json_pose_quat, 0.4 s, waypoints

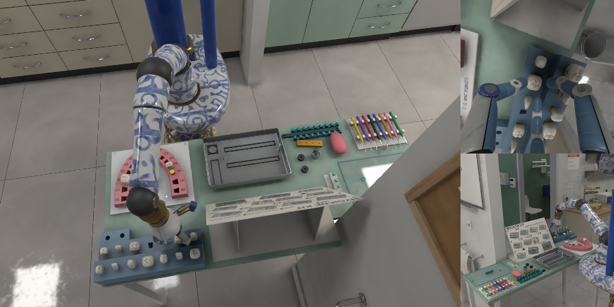R 658 -87 90, 11 17 -98, 96 -26 6, 37, tips 0 -27 146, 23 13 146, -23 13 146. Base. Camera 934 15 1030, -48 11 -87, 21 98 0
{"arm": {"position": [0.658, -0.087, 0.090], "rotation": [0.033, -0.788, -0.607, -0.095], "gripper": 0.037, "thumb": [0.000, -0.027, 0.146], "index": [0.023, 0.013, 0.146], "middle": [-0.023, 0.013, 0.146]}, "base": [0.000, 0.000, 0.000]}

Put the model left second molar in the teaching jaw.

{"arm": {"position": [0.658, -0.088, 0.062], "rotation": [0.033, -0.788, -0.608, -0.095], "thumb": [0.000, -0.026, 0.146], "index": [0.022, 0.013, 0.146]}}
